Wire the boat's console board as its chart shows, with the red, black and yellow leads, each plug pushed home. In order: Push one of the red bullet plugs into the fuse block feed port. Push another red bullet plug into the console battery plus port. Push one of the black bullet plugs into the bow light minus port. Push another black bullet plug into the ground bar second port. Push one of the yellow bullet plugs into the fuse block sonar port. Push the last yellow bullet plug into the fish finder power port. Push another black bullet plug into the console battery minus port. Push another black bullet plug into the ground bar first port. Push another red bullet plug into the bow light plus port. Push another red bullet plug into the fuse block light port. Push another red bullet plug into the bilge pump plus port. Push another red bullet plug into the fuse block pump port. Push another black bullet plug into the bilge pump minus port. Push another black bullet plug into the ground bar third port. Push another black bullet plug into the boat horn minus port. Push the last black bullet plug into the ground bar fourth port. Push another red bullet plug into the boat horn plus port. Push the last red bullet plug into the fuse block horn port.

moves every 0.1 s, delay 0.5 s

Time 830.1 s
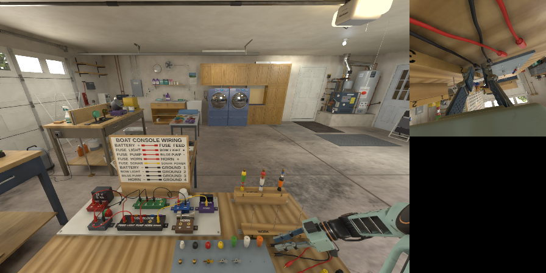C520 R582662361423561519476500403024e604557293

R499505501500500499490
R499505501500500499483
hold
hold
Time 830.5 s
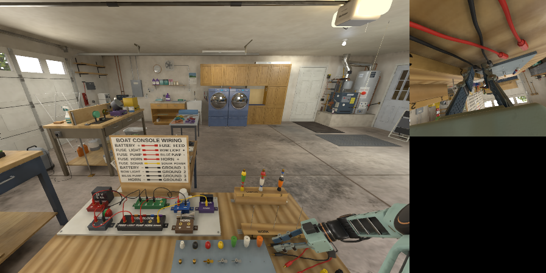C519 R582662361423561519476500403024e604558294

hold
hold
hold
hold
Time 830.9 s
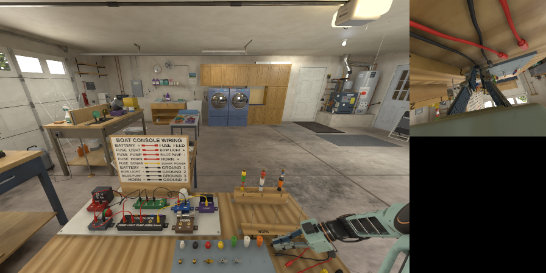C519 R582662361423561519477500403011e604558294

R500502501
R500498501
R500489501
R500480500
R502472499500499499500e494484492
R503467499499498499500
R505464497499497497500
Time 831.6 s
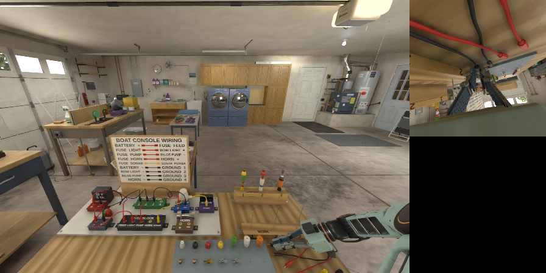C520 R582662361423561519477500403011e604557294

R507463496499496496500
R510464493499494494500
R513466492498492492500
R515466491498490490500
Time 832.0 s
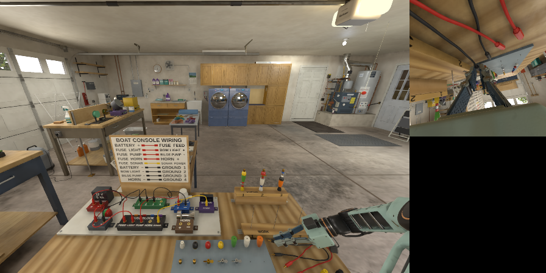C520 R582654361424562519477501403011e601552292

R516467490499490489500
R517467489499490489500
R518468489500490490500
R518469490500490490500
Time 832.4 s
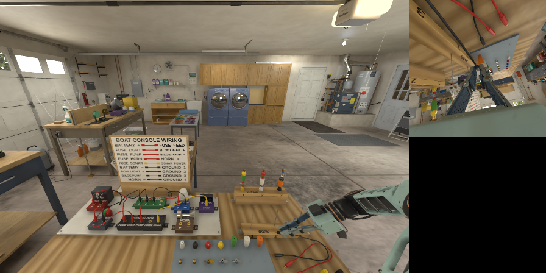C520 R585639359428568513483501401011e595542289

R518468490500490489500
R517467490501490489500
R516467490501490489500
R515465491502490489500
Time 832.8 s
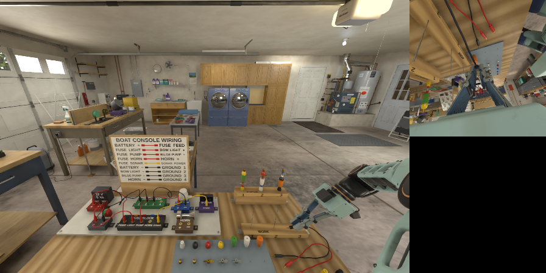C520 R592623354439579502497500400011e587533288

R512465493502490488500e486488490
R509465495502490488500
R507463497503489488500
R504462499504488488500
